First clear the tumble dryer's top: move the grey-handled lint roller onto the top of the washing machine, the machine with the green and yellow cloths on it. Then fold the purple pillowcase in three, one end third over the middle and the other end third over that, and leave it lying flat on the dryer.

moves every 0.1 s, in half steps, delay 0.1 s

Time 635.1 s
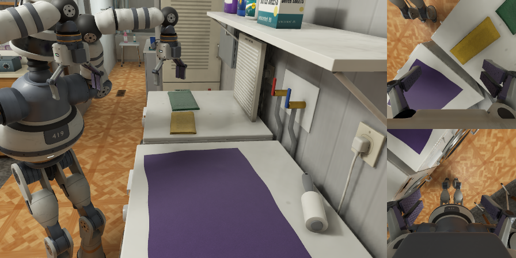C527 R414570446500600500437500422120e363533406 L477577507500600500563500578120e413528487

hold
L504506505496480501500
L510516514488450503500
L516526518483428505500
L517528522481422506500e535508504
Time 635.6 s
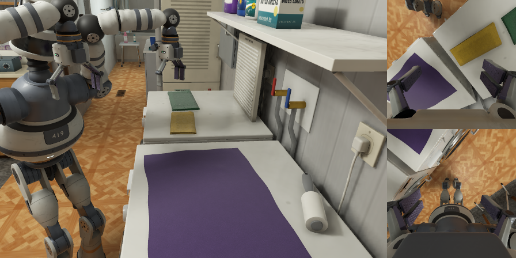C527 R414570446500600500437500422120e363533406 L478579509499600495544505590120e415528488

L516530520479422508500
L516534518476424511500
L516540520473426514500
L516544520472426517500
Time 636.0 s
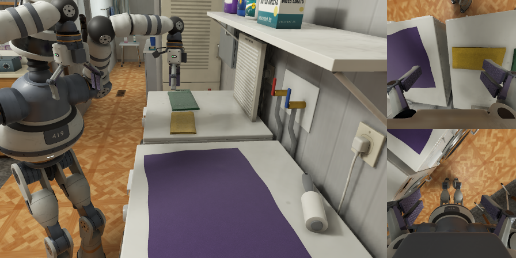C527 R414570446500600500437500422120e363533406 L482585513499598479490521597120e423529490

L516546518471428521500e552510528
L516550518468432524500e558512533
L516552518465434529500e563514544
L516552518462436532500e562514555
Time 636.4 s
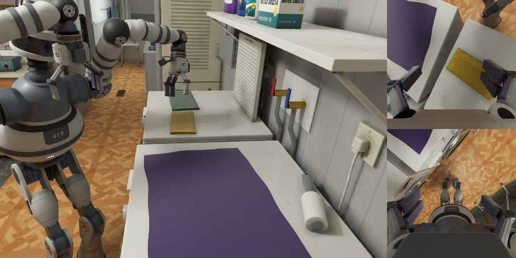C527 R414570446500600500437500422120e363533406 L485595516500590457442535573120e433531496

L514556519463440536500e566522560
L513556517462444540500e567530564
L515556516461448545500
L513558517458452550500
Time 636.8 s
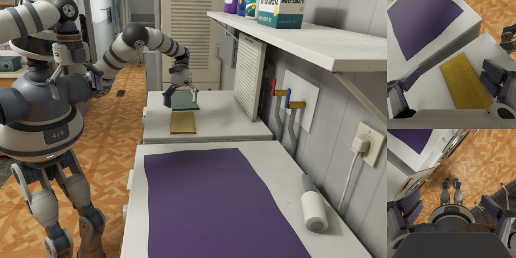C527 R414570446500600500437500422120e363532406 L488606520500575434410528532120e447535508

L514558519460456554500
L514560519458458554500
L510544514468468541500
L504522507
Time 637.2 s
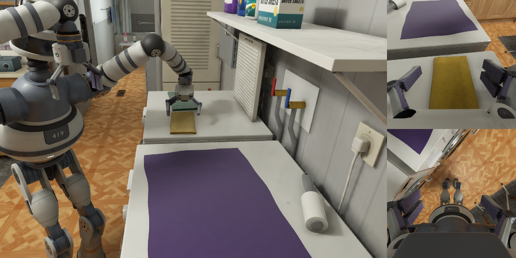C527 R414570446500600500437500422120e363532406 L491618524499553415400495499120e460546526

hold
L499500498
hold
L501506498500500500500
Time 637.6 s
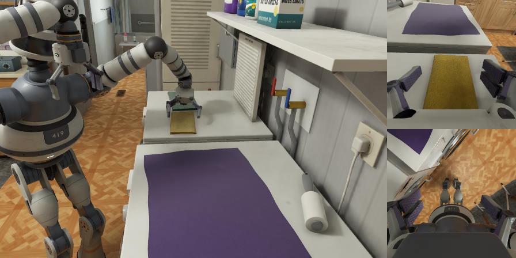C527 R414570446500600500437500422120e363532406 L491620524500550413400491495120e462549530

L502530491
L502552487
L501554489
L501538496
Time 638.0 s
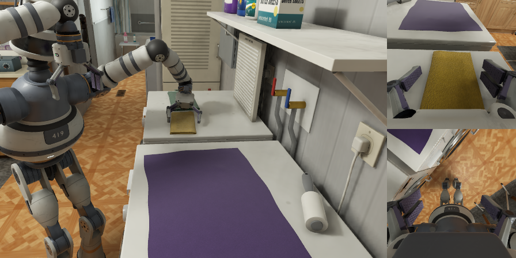C527 R414570446500600500437500422120e363532406 L491627522500549413401491495120e463552530

L500518500
hold
hold
hold
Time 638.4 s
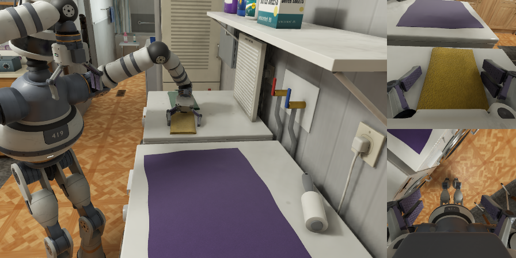C527 R413570446500600500437500422120e363532406 L491629522500549413400492495120e465554531

L500510500502500501465
L500508500
L500502500
L501498502
L501494502
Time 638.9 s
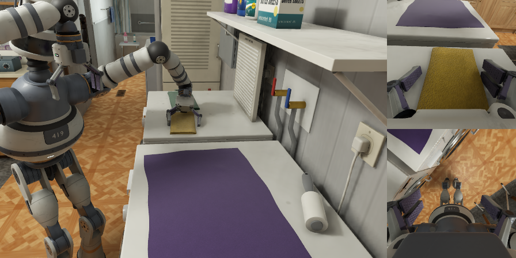C527 R414570446500600500437500422120e363533406 L491629522500550413400492495120e464554531

L500492500
L505496494
hold
hold
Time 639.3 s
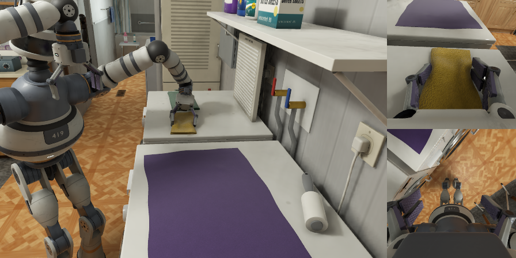C527 R414570447500600500437500422120e363532406 L491627523498550414401489496086e464553531

hold
L502502493
hold
L503502495499498496490
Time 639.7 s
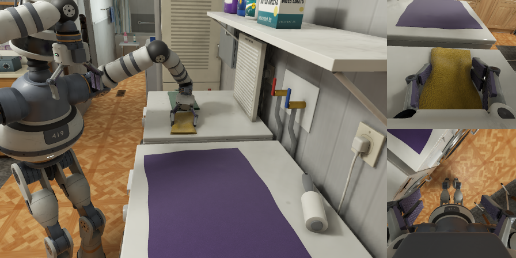C527 R413570447500600500437500422120e363532406 L491627523498550413401490496086e464553531

L503502495499498496490
L503502495499498498490
L503502495
L505504494501496496490
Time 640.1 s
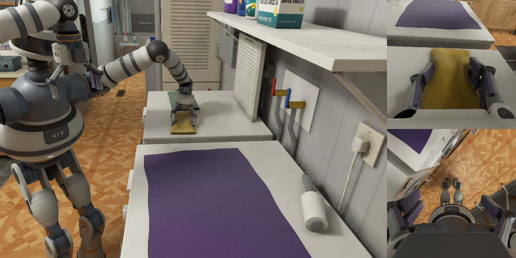C527 R413570447500600500437500422120e363532406 L491627523498550413401489496077e464553531

L505504494500496494490
L508506493500496494490
L508506493499498496490
L508506493499498496490
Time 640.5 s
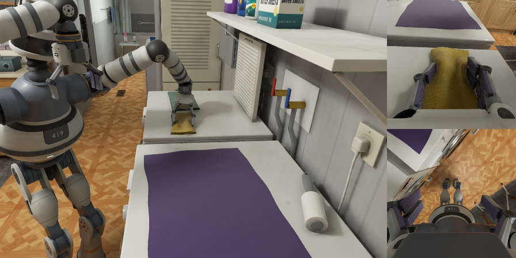C527 R413570447500600500437500422120e363532406 L490627523498550413401489496068e464553531

L508506493500496494490
L508506493500496494500
L510508493500496494490
L510508493500498494490
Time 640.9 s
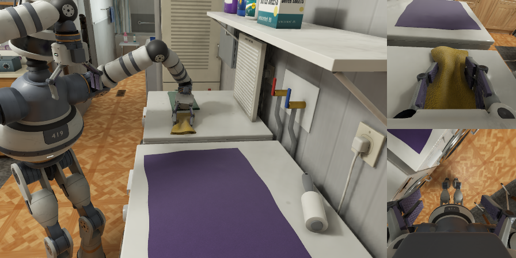C527 R413570447500600500437500422120e363532406 L490626523497550413401488496057e464553531

L512508492502496491490
L512510492500496492490
L514510492500496494490
L514510492500498494490
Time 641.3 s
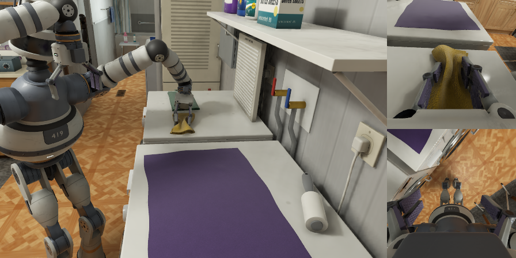C527 R413570447500600500437500422120e363532406 L490626523497549413401488496042e464553531

L515512494502496491490
L515512494502496491490
L517512493502496491490
L515512494502496493490
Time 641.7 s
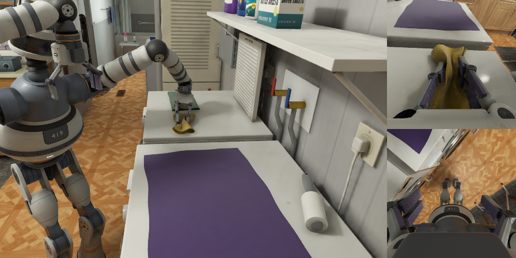C527 R413570447500600500437500422120e363532406 L489626523497549413401488497026e464553531

L515512495502496493490
L517512495502496493490
L517514495502496491491
L515514495502496491491
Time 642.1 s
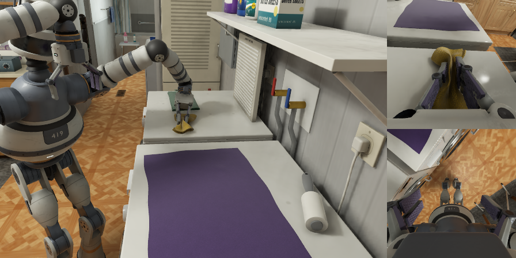C527 R413570446500600500437500422120e363533406 L490626523497549413401488497016e464553531

L515514495502496493493
L515512495502498493493
L515508495502498493493
L515506495
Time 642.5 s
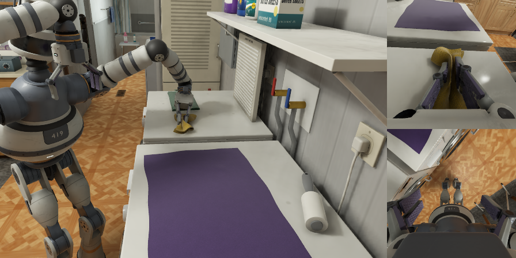C527 R413570446500600500437500422120e363533406 L490626523497549413401488496014e464553531

L512504497
hold
L505502496
hold
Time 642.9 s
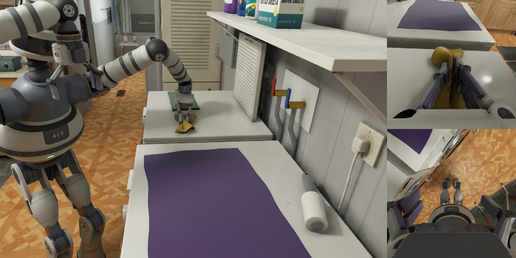C527 R413570446500600500437500422120e363533406 L491626522499550413401490495014e463552531

hold
hold
hold
L502468493e490482486
L502432487e477462473
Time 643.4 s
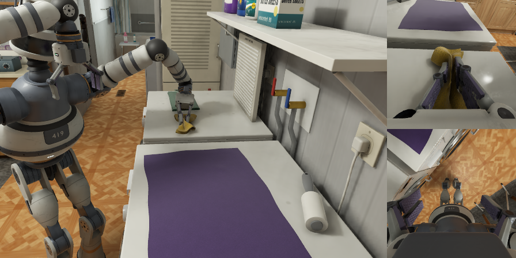C527 R414570447500600500437500422120e363532406 L491625522500550413401490495013e463552531

L508412477499498498500e468450468
L516414468497494497500e466452468
L535432450497488497500
L552450430494482495500
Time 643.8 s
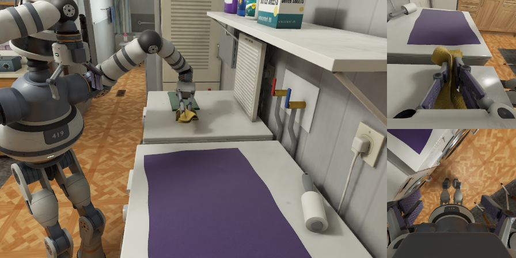C527 R414570447500600500437500422120e363532406 L494609517503550413401492491013e458543525

L563466419494478493500
L567470417493474492500e479488450
L569472417493472492500e480492446
L571474416494470493500e478494446
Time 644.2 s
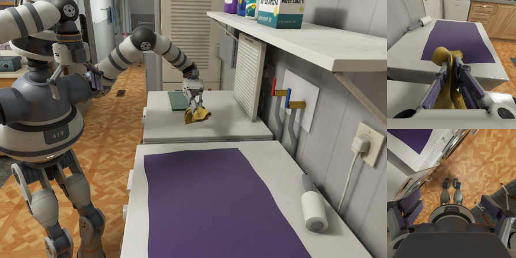C527 R414570447500600500437500422120e363532406 L506602501517546413403495478013e453539516

L571472416494470493500e477494451
L570472421493470492500e479498450
L570470421493470492500e478502448
L573470422493468492500
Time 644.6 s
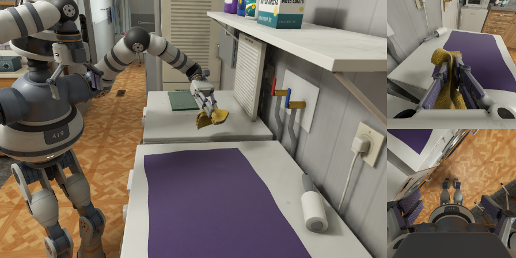C527 R414570447500600500437500422120e363532406 L521596484535541416408498461013e449538506

L573470422494468493500
L573464424493468492500e481512451
L573464424493466492500e482518447
L573464424493466492500e485522450
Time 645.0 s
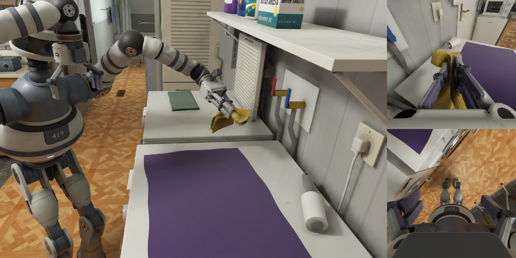C527 R414570447500600500437500422120e363533406 L535589468552536423417500444013e446540497

L576464425493464492500e488526453
L575462428493464490500e496532457
L575460428491462490500e497536461
L572460426491462490500e507544467
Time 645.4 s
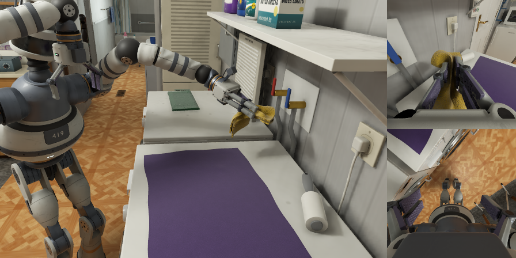C527 R414570447500600500437500422120e363532406 L550581453570530435431501427013e445546488

L567462432493464490500
L561464438493466492500
L545468455493474492500e528544496
L523480481e516528497
